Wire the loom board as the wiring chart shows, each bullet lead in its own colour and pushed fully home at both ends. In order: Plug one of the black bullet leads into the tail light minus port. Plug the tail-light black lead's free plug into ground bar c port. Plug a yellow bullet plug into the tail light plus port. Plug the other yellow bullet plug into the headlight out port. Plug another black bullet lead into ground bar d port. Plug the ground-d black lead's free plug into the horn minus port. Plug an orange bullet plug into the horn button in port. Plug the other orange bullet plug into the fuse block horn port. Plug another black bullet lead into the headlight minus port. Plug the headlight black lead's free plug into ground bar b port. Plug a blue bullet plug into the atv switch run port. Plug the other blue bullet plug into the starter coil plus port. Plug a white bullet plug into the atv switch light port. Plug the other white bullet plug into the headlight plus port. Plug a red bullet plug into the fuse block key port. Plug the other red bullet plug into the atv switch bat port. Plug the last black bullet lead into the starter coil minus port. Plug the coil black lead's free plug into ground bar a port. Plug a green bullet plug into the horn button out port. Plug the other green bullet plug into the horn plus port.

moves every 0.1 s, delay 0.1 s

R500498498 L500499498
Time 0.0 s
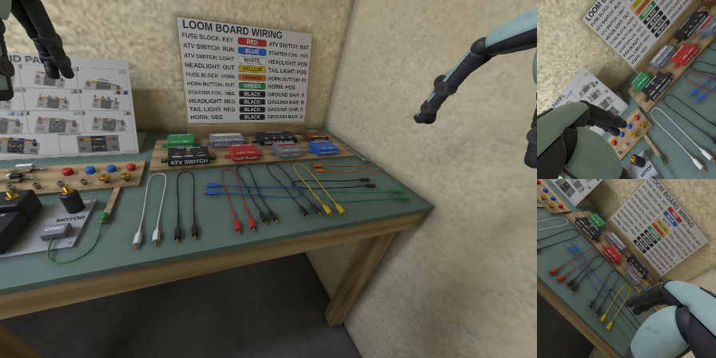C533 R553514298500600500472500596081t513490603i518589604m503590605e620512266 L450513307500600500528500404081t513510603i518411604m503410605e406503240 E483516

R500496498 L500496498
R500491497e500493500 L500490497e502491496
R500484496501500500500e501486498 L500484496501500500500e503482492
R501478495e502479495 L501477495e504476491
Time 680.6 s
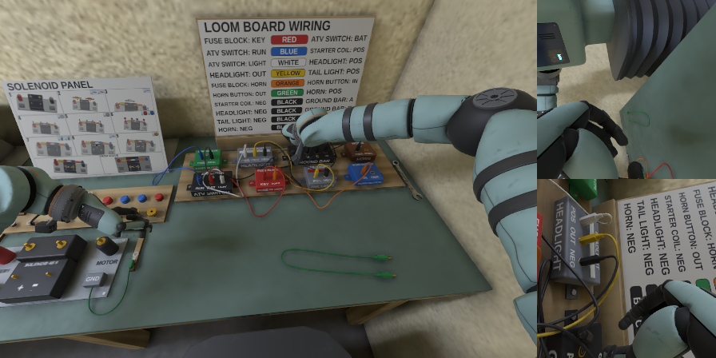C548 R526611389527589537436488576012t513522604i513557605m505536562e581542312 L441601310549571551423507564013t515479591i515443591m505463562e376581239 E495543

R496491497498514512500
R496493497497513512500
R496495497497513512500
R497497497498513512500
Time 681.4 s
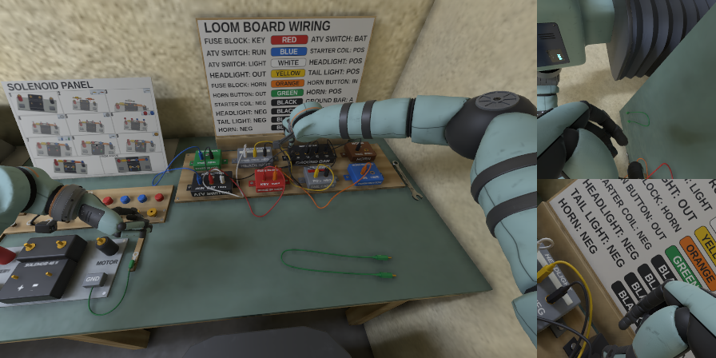C548 R521608387505597523478479595012t513522604i513557605m505536562e581544312 L441601310549571551423507564013t515479591i515443591m505463562e376581239 E495543

R500506498499507506500
R501509499
R501510499
R501511499
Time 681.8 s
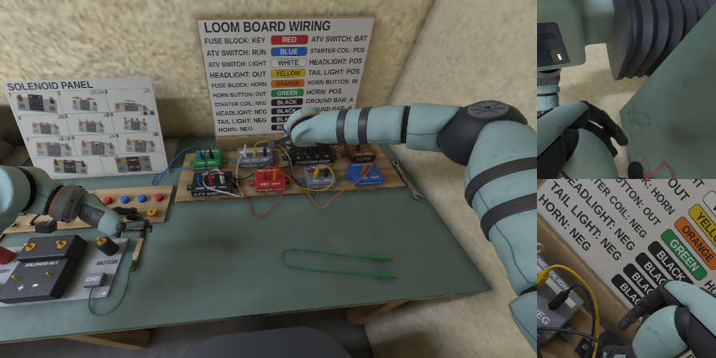C548 R521611386498598521491479597012t513522604i513557605m505536562e581547313 L441601310549571551423507564013t515479591i515443591m505463562e376581239 E495543

R501511499
R501509499e496505501
R501505499
hold
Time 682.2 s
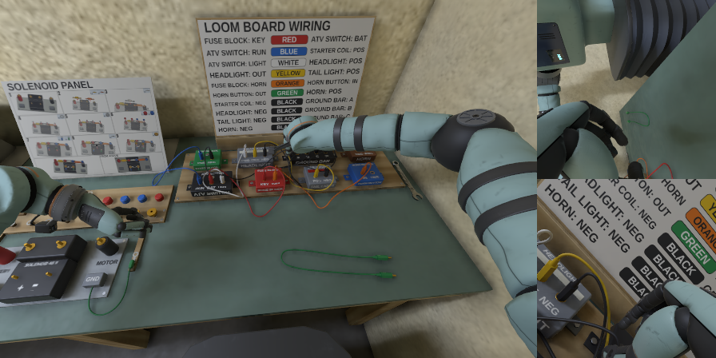C548 R521616386498598521491479597012t513522604i513557605m505536562e580550313 L441601310549571551423507564013t515479591i515443591m505463562e376581238 E495543

hold
hold
Rt499505500i500495500
R501497499
Ri501495500
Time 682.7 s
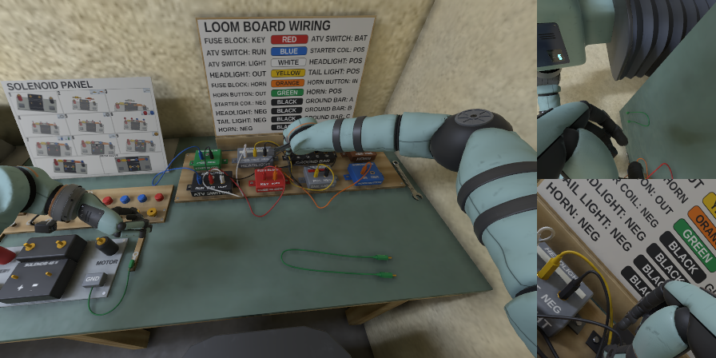C548 R521617386498598521491479597010t513524605i513555605m505536562e580550313 L441601310549571551423507564013t515479591i515443591m505463562e376580239 E495543

Rt500505500i501494500
Rt500504500
Rt500504500i500495500
Rt500505500i500494500
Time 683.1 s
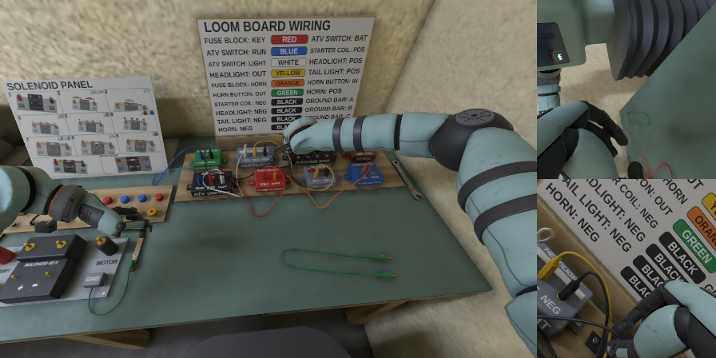C548 R521617386498598521491479597001t513529605i514549606m505536562e580550313 L441601310549571551423507564013t515479591i515443591m505463562e376581239 E495543

Rt500505500i500495500
Rt500505500i501494499
Rt500506500i501493498
Rt500507500i501493498
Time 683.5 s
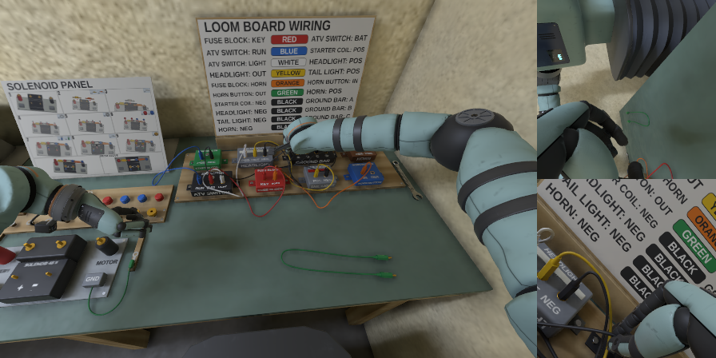C548 R521617386498598521491479597000t512532605i514545606m505536562e580550313 L441601310549571551423507564013t515479591i515443591m505463562e376581238 E495543

Rt500508499
Rt501507498i501495498
R502498499t501511497i502490497m500500499
R503494499t502515495i503486495m500500497
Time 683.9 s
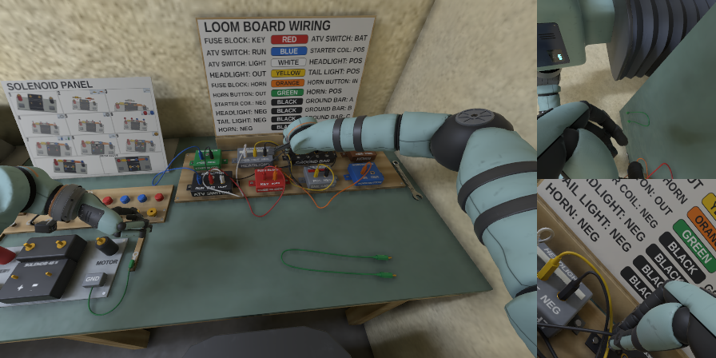C548 R521617386498598521491479597000t512534606i514544606m505536562e580550313 L441601310549571551423507564013t515479591i515443591m505463562e376581238 E495543

R504490499t501516494i502486494
R505487498m500500497
R506484497m500500497
R505480495
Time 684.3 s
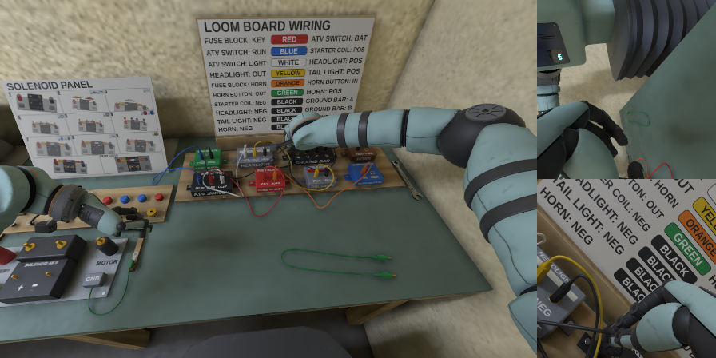C548 R522613386498598521491479597000t513537605i519541605m505536559e581548312 L441601310549571551423507564013t515479591i515443591m505463562e376581238 E495543

R502477492t501514495m500500497
R500477489
R499480487m500500497e505486497
R499486491e502489498
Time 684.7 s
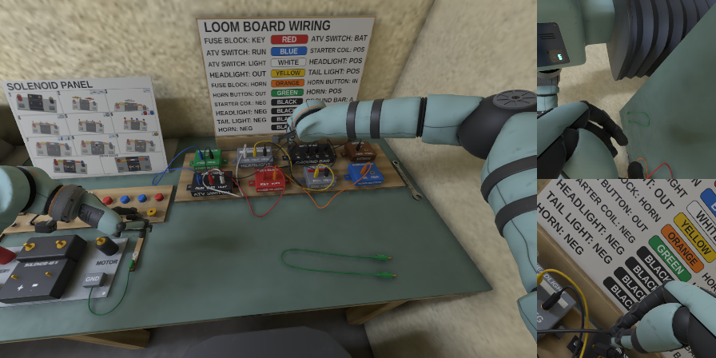C548 R523604383498598521491479597000t512537605i518541605m505537556e585543311 L441601310549571551423507564013t515479591i515443591m505463562e376581238 E495543

Rm500500498
Rm500501498
hold
hold
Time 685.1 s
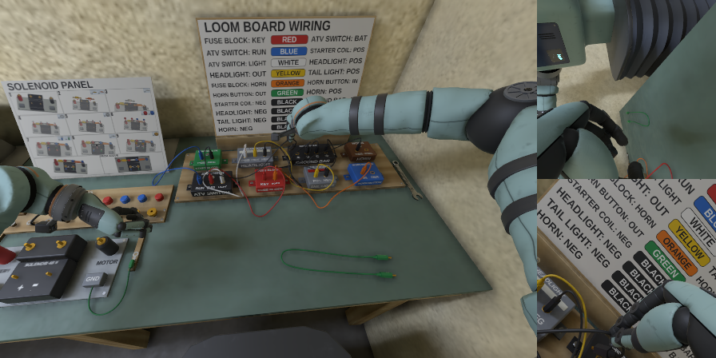C548 R522602382498598521491479597000t512537605i518541605m505537553e586540311 L441601310549571551423507564013t515479591i515443591m505463562e376581239 E495543

hold
R497490488499499500500
R493481477498498500500
R488478467497497500500
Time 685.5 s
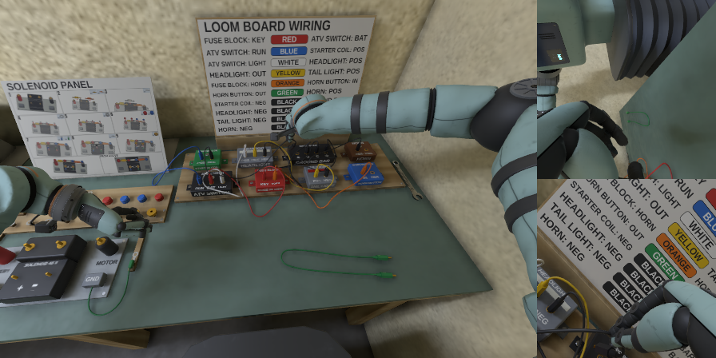C548 R521599378498598520490480597000t512537605i518541605m505538553e586539310 L441601310549571551423507564013t515479591i515443591m505463562e376581238 E495543

R483479460497496499500
R481483456497496499500e497481497
R480488455497497499500e493483499
R479492454497497499500e489487500
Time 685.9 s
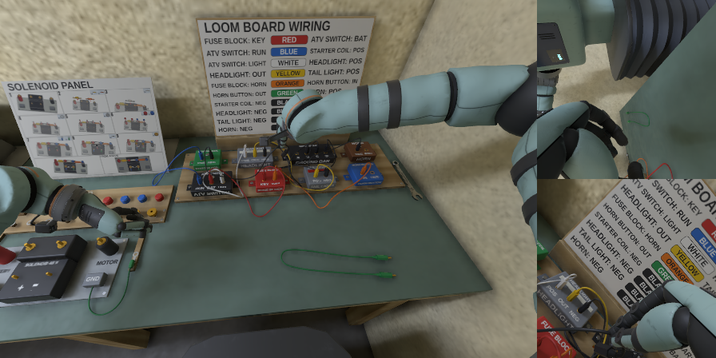C548 R513592361498599516485484597000t512537605i518541605m505538553e587531309 L441601310549571551423507564013t515479591i515443591m505463562e376581239 E495543

R478496454497497500500e486489501
R477499454497497500500
R477502454496497499500
R478503455497497499500
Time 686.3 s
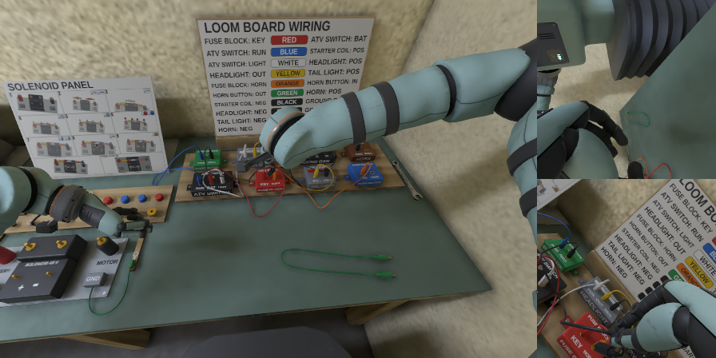C548 R503591341498599512480487597000t512537605i518541605m505538553e581526309 L441601310549571551423507564013t515479591i515443591m505463562e376581239 E495543

R478507455497497500500
R478509455497497500500
R479512456497496499500
R479516458497496499500
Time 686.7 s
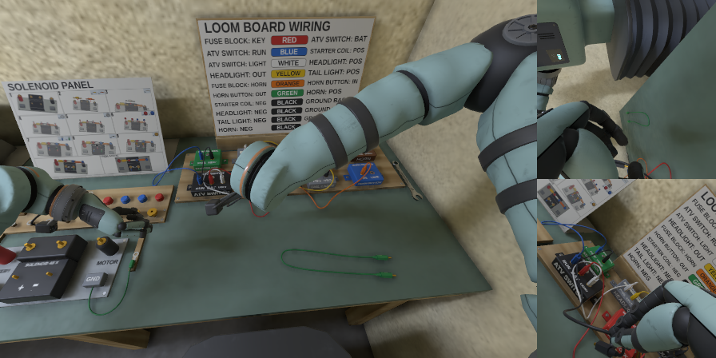C548 R493595322499600509476491597000t512537605i518541605m505538553e569524311 L441601310549571551423507564013t515479591i515443591m505463562e376581239 E495543

R479519460497497500500
R481524462497497500500
R483528465497496500500
R488529474497496500500
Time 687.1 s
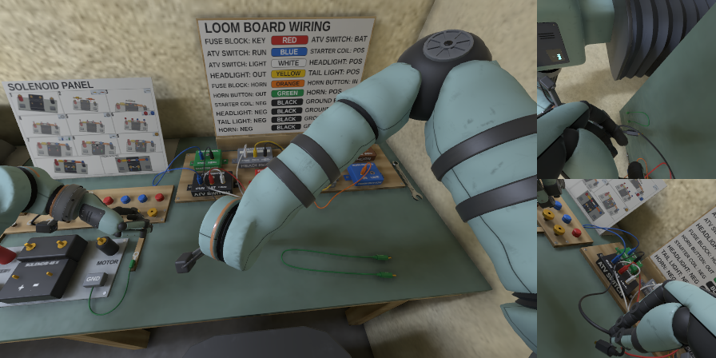C548 R484605305499600504470496595000t512537605i518541605m505538553e552527311 L441601310549571551423507564013t515479591i515443591m505463562e376581239 E495543

R492528483497496500500
R496523490497497500500
R499518496
R500516501499501500500
